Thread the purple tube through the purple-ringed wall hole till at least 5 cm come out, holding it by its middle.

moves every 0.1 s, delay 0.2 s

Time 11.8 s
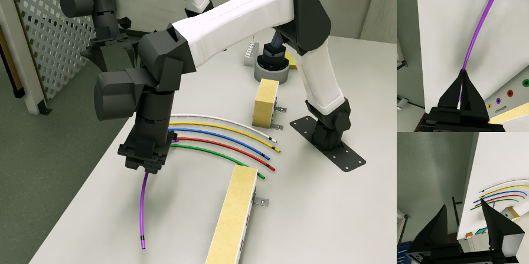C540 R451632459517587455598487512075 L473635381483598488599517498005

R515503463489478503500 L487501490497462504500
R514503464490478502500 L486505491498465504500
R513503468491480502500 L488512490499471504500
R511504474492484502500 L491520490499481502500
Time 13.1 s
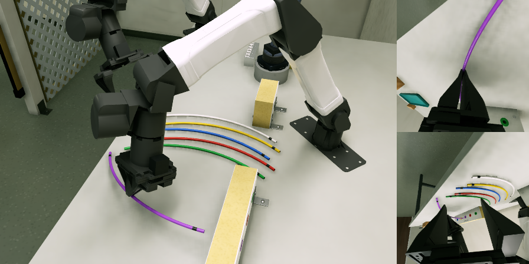C540 R460633438536578448583500556075 L466645372489596474575525561005

L507500496501500502500
L505498497501500502500
L502496497
hold
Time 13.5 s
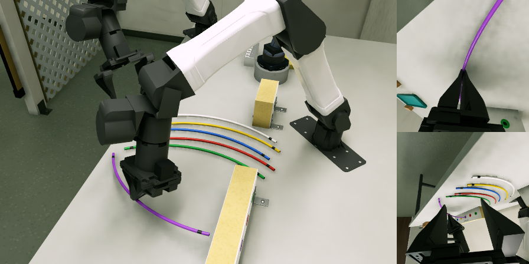C540 R460633438536578448583500556075 L468646371488596476575525561005

hold
L499497500
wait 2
L501497498
L503497499
L504497498
L505497498
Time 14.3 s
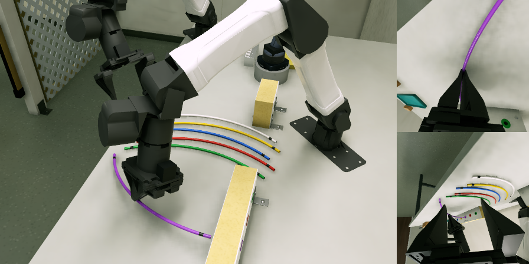C540 R460633438536578448583500556075 L468646371487596476575525561005

L506497497
L507498498
L507498497
L506497498
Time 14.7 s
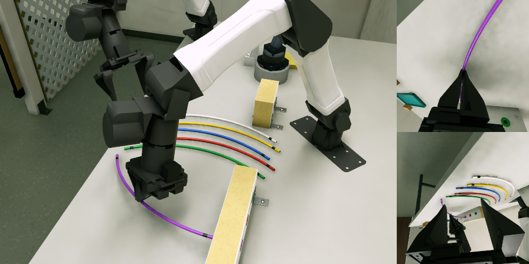C540 R460633438536578448583500556075 L471646370487596476575525561005

L504497498
hold
hold
hold
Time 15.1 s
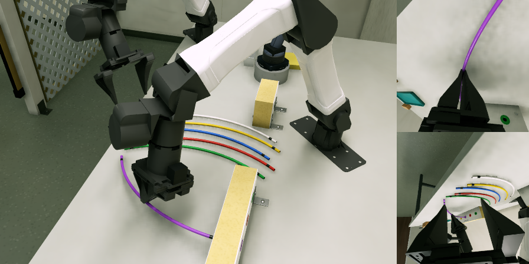C540 R460633438536578448583500556075 L473646369487596476575525561005

L506497495501498501500
L512497490501495502500
L518498485501493502500
L520498484501492502500
L521497482500491501500
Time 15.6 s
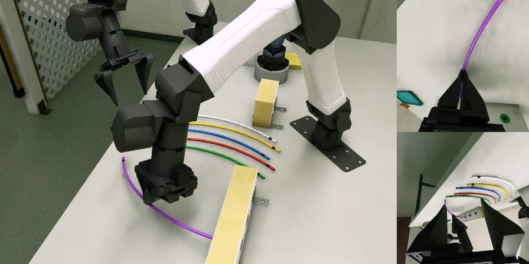C540 R460633438536578448583500556075 L476646367488596476572525565005

L521496482499490501500
L520496482500490501500
L520496483500490501500
L519497485500491501500
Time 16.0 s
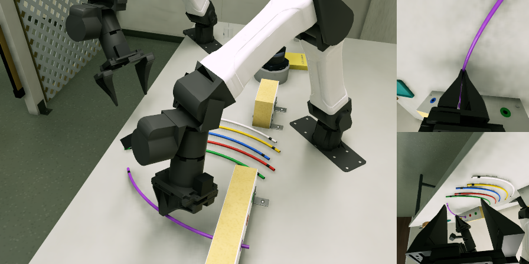C540 R460633438536578448583500556075 L484645360490596475564525573005

L516498489500492501500
L509498493
hold
L501498499
